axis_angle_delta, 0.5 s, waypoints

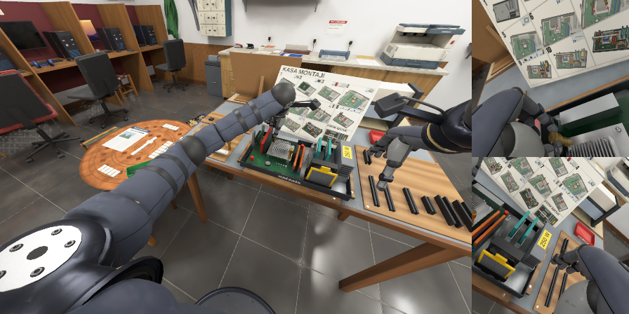R 499 -151 996, 0 0 -100, 100 0 0, 96, tips 15 -12 123, 21 106 124, 4 106 125, -13 107 122, -28 104 102. L 696 128 890, 1 0 -100, -96 -27 -1, 3, tips 13 -33 125, 18 -58 126, 7 -44 70, -10 -41 62, -22 -40 56. Base. Camera 125 36 1263, 66 32 -68, 44 -90 0

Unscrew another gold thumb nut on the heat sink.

right position: 0.0 0.0 0.0; thumb: 0.0 0.0 0.0
left position: 0.0 0.0 0.0; gripper: 1.0; thumb: -0.1 0.4 0.0; index: 0.2 -0.4 0.0; middle: 0.0 0.0 0.0; ring: 0.0 0.0 0.0; little: 0.1 0.0 -0.1
base: 0.0 0.0 0.0
